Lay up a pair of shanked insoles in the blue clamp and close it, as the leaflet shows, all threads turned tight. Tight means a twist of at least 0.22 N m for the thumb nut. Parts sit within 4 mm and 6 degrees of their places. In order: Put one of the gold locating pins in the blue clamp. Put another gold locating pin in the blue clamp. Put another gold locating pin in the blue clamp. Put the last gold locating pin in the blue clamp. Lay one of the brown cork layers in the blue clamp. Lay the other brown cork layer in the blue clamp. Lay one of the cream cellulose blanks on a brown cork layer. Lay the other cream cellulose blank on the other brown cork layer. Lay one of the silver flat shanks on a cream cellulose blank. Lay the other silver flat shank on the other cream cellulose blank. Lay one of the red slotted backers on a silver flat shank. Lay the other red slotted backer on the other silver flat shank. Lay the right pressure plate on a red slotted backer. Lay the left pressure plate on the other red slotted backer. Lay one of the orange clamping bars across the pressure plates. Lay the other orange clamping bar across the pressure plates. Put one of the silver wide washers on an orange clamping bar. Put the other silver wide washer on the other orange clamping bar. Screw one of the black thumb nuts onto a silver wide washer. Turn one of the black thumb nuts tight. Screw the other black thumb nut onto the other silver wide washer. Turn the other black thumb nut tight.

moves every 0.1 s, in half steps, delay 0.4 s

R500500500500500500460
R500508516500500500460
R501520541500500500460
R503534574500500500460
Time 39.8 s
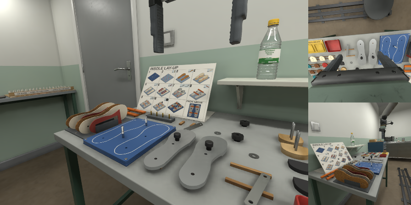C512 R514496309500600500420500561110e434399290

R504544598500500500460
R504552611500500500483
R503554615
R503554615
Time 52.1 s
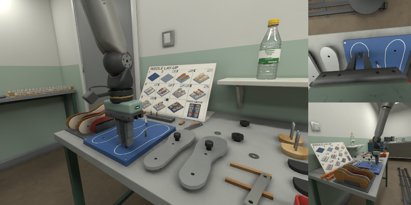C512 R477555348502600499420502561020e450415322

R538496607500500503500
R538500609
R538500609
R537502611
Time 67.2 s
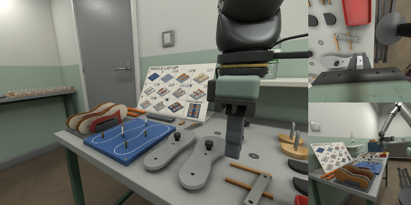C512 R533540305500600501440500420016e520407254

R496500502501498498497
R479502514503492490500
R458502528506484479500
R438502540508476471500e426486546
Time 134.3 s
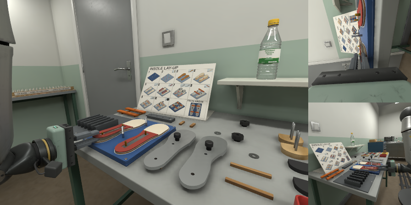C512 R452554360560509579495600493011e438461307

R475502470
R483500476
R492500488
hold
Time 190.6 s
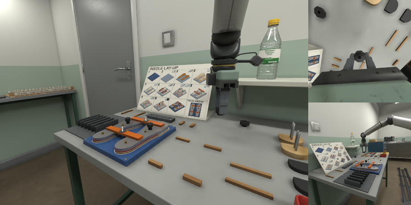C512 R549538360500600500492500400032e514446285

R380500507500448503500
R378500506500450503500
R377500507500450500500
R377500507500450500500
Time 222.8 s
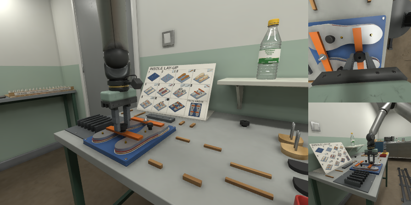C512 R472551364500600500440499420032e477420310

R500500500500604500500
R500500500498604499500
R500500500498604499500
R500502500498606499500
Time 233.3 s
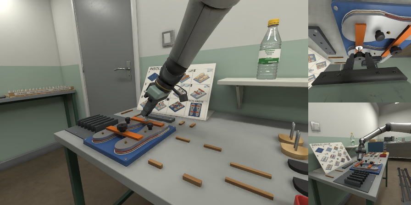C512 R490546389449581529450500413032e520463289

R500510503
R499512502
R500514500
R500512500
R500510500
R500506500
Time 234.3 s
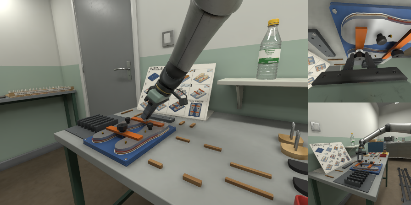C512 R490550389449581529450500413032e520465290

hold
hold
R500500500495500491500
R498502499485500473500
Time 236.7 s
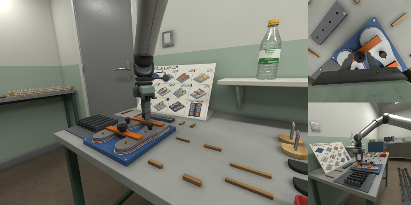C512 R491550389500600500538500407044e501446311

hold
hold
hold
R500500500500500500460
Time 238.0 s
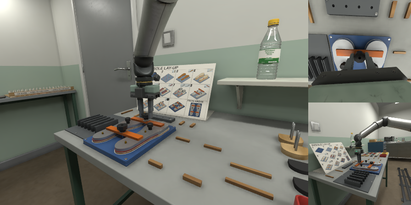C512 R491550389500600500586500449032e505451309

R500500500500606500500
R500500500500606500500
R500500500500606500500e476478511
R500500500500606500500
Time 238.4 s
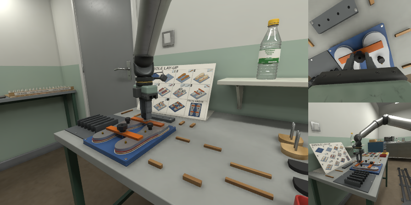C512 R491550389500600500545500411032e502447311

R499500502500606500500
R499500502500606500500
R499500502500608500500e472480513
R500500503500608500500
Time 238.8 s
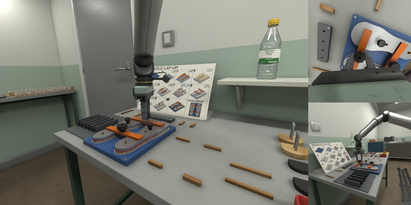C512 R491550389500600500467500405032e496442314

R500500503500606500500
R500500503500606500500
R502500501500606500500
R502500501500606500500
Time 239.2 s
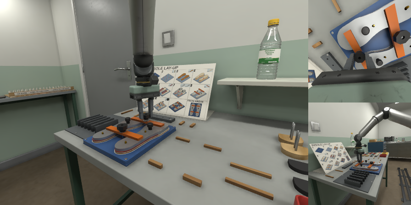C512 R491550389500600500409500459032e490437317

R502500501500606500500e470490515
R502500501500606500500
R502500501500606500500
R502500501500606500500
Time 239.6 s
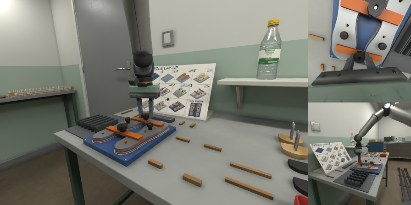C512 R491550389500600500407500538032e482433320

R502500501500606500500
R502500501500606500500
R502500501500606500500e470498515
R503500500500606500500
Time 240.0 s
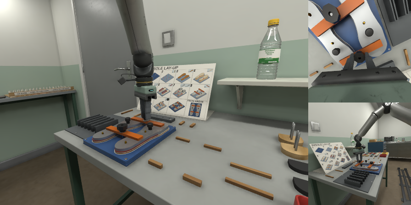C512 R490551389500600500463500593032e475431324

R503500500500606500500
R501500498500606500500
R501500498500606500500
R501500498500606500500
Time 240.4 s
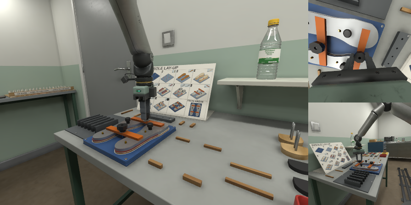C512 R490551389500600500542500591032e467430328

R501500498500604500500e472504513
R501500498500588500500
R501500498500568500500e465508515
R500500500500538500500
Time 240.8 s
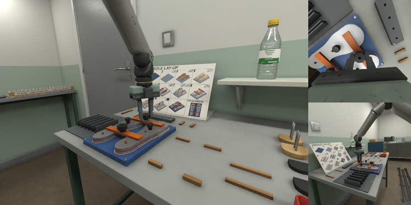C512 R491551389500600500595500533032e459430331

R500500500500512500500
hold
hold
R500500500500500500512
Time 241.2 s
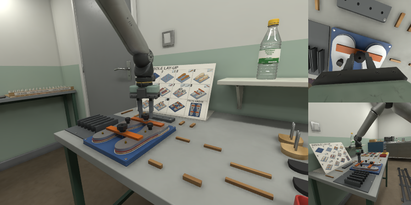C512 R491551389500600500594500467032e452431334

hold
hold
hold
R500500500500484500500
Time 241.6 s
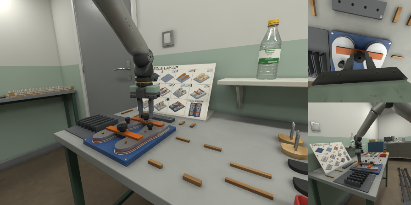C512 R491551389500600500592500462032e451431335

R500500500500458500500
R500500500500430500500
R501500498500408500500
R500500500500396500500
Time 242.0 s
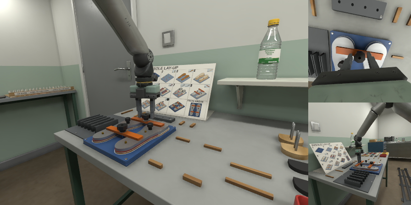C512 R491551389500600500592500462044e451431335

R500500500500392500500
R500500500500390500500
R500500500500390500500
R500500500500392500500
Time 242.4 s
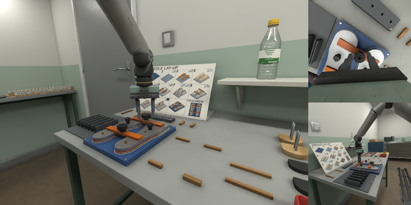C512 R491551389500600500599500510044e455430333

R500500500500390500500
R500500500500390500500e543502481
R500500500499392502500
R500500500499392502500
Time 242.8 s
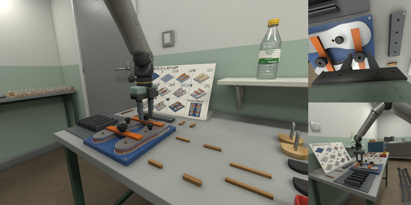C512 R491551389500600500560500580044e462430329

R500500500500392500500
R500500500500392500500
R500500500500390500500
R500500500500390500500
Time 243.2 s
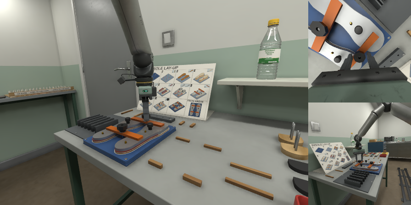C512 R491551389500600500481500598044e471430326

R498500499500392500500e539514480
R500500500500392500500
R500500500500390500500
R500500500500390500500
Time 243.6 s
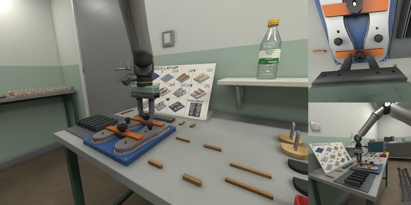C512 R491551389500600500414500551044e479432322

R500502500500392500500
R500500500500392500500
R500500500500392500500e536524483
R500500500500390500500
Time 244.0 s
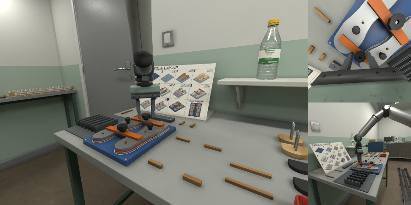C512 R491550389500600500404500471044e487435318

R500502500500390500500
R500500500500402500500
R500500500500418500500
R500500500500444500500
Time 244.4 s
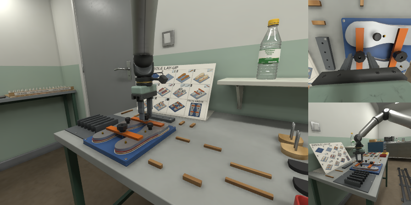C512 R491550389500600500456500410044e494440315

R500500500500476500500
hold
R500500500
hold
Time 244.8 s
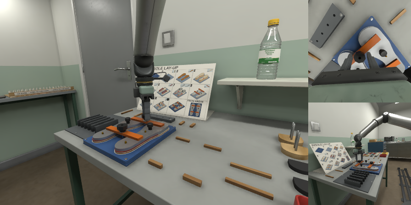C512 R491551389500600500528500404044e499444312

R500500500500500500460
R500500500500500500460
R500500500500500500467
hold
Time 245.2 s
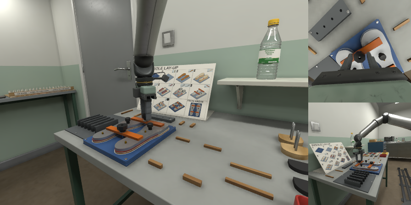C512 R491551389500600500538500408044e500445312

R500500500500516500500
R500500500500542500500e494494501
R500500500500568500500
R500500500500592500500
R500500500500606500500
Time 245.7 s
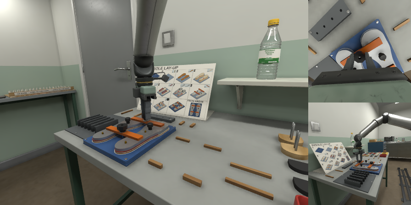C512 R491551389500600500539500408032e500445312

R499500502500608500500
R499500502500608500500e472480513
R499500502500610500500
R499500502500610500500
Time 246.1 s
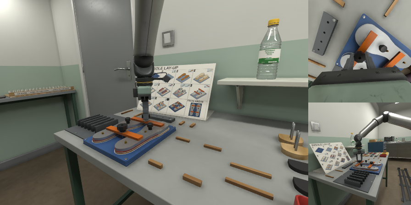C512 R491551389500600500491500400032e497442314

R500500503500610500500
R500500503500610500500
R500500503500608500500
R500500503500608500500e470488515
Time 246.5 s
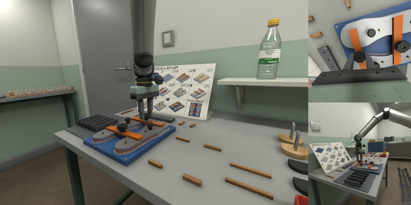C512 R491551389500600500420500440032e490437317

R500500503500610500500
R502500501500610500500
R502500501500610500500
R502500501500610500500
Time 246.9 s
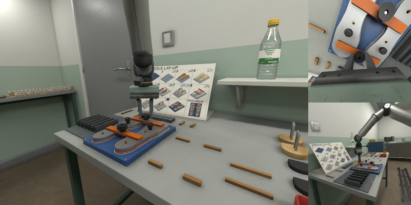C512 R491551389500600500402500519032e482433321

R502500501500608500500
R502500501500608500500
R502500501500610500500e469498514
R503500500500610500500
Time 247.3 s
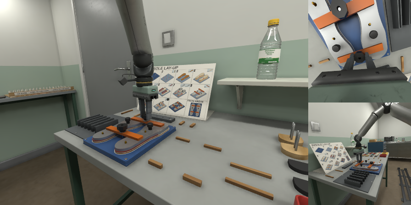C512 R490551389500600500448500585032e474431324

R503502500500610500500
R503502500500610500500
R501502498500608500500
R501502498500608500500
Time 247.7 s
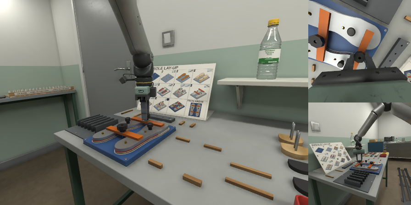C512 R490551389500600500528500596032e466430328

R501502498500610500500
R501502498500600500500e472504513
R501502498500582500500
R501502498500554500500
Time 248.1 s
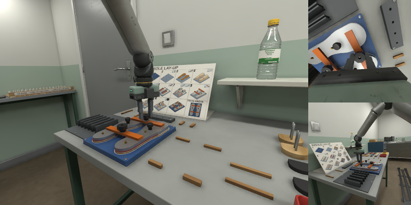C512 R491551389500600500590500544032e458430332

R501500498500524500500
Re492502504
hold
hold
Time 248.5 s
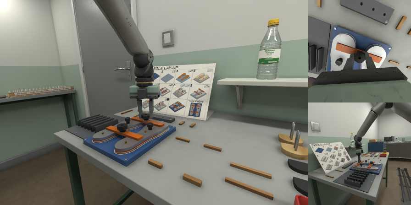C512 R491551389500600500596500472032e451431335

hold
R500500500500498500512
hold
hold
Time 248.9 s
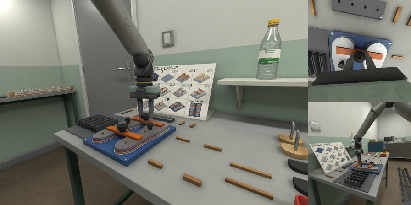C512 R491551389500600500592500461032e449432336

hold
R498500499500486500500
R500500500500458500500
R500500500500430500500
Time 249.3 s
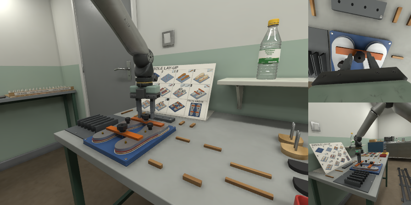C512 R491551389500600500592500462044e449432336

R500500500500408500500
R500500500500396500500
R500500500500392500500
R500500500500390500500
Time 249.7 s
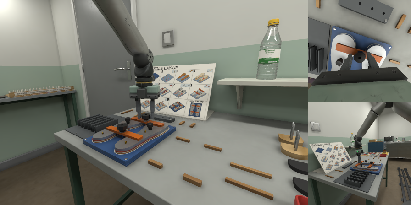C512 R491551389500600500599500483044e451431335

R500500500500390500500
R500500500500392500500e543500481
R500500500500392500500
R500500500500390500500
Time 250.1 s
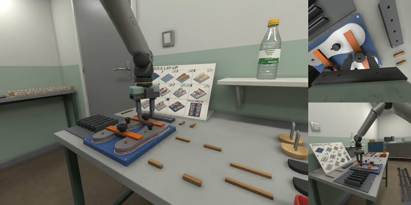C512 R491551389500600500581500558044e457430332

R500500500500390500500
R500500500499392502500
R500500500499392502500
R500500500500390500500
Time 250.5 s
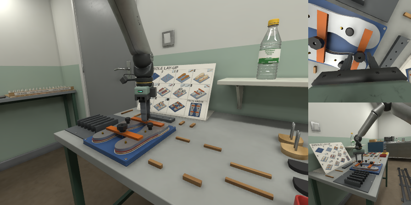C512 R491551389501600500501500600044e468430327

R501500498500390500500
R500502500500392500500e541514481
R500502500500392500500
R500500500500392500500
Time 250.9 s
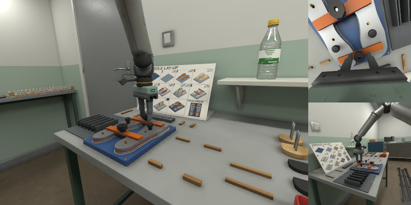C512 R491551389500600500435500576044e474431324

R500500500500390500500
R500500500500390500500
R500500500500392500500
R500500500500392500500
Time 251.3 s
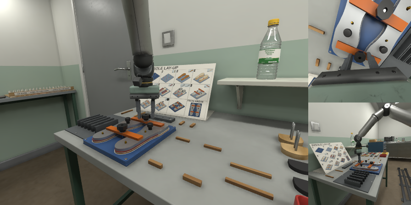C512 R491551389500600500400500502044e482433321

R500500500500392500500e536524483
R500500500500390500500
R500500500500390500500
R500500500500402500500
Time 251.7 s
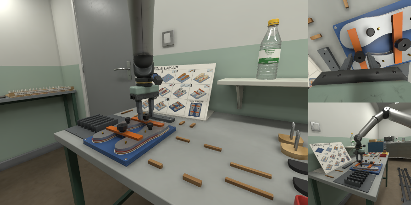C512 R491551389500600500431500428044e489437317

R500502500500420500500
R500500500500446500500
R500500500500476500500
hold
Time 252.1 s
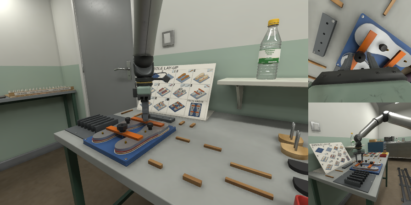C512 R491551389500600500507500400044e496442314

hold
R500500500500500500460
R500500500500500500460
R500500500500500500490
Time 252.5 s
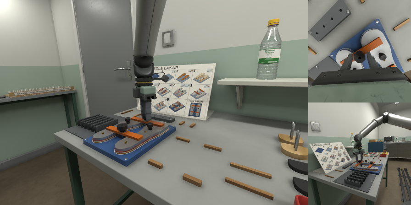C512 R491551389500600500539500408044e499445313

R500500500500500500490
R500500500500504500490
R500500500500528500500
R500500500500556500500e492492504
R500500500500582500500
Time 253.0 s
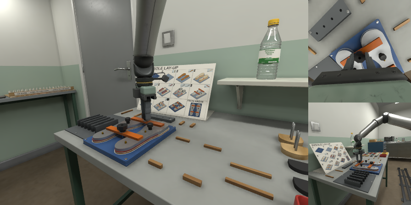C512 R491551389500600500539500408032e499445313

R500500500500600500500
R499500502500608500500
R499500502500610500500
R499500502500610500500
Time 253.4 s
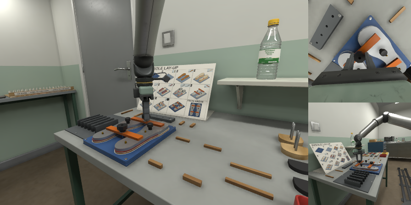C512 R491551389500600500510500400032e498444313

R499500502500610500500e470482515
R499500502500608500500
R500500503500608500500
R500500503500610500500
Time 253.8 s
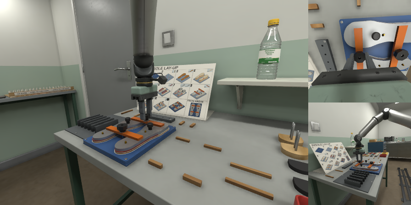C512 R491551389500600500434500425032e492438316

R500500503500610500500
R500500503500608500500
R500500503500610500500
R502500501500610500500e468492515
